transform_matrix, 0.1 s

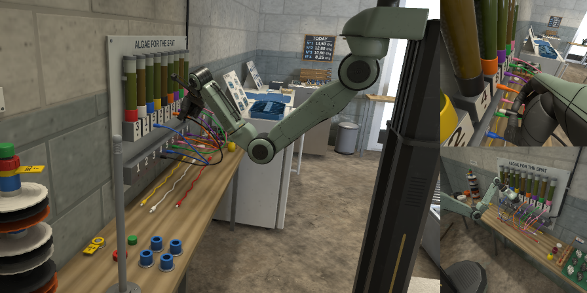R 719 -189 1037, 45 -3 -89, -7 -100 -1, 2, tips 22 39 128, 25 67 131, 8 54 75, -13 52 67. Camera 252 1183 1400, 20 -93 -31, -97 -23 5
matrix: 0.888 -0.074 0.454 0.719 -0.069 -0.997 -0.027 -0.189 0.455 -0.008 -0.891 1.037; gripper: 0.002; thumb: 0.022 0.039 0.128; index: 0.025 0.067 0.131; middle: 0.008 0.054 0.075; ring: -0.013 0.052 0.067

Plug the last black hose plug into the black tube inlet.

matrix: 0.887 -0.083 0.454 0.733 -0.075 -0.997 -0.036 -0.190 0.455 -0.002 -0.890 1.031; gripper: 0.000; thumb: 0.023 0.049 0.124; index: 0.027 0.057 0.125
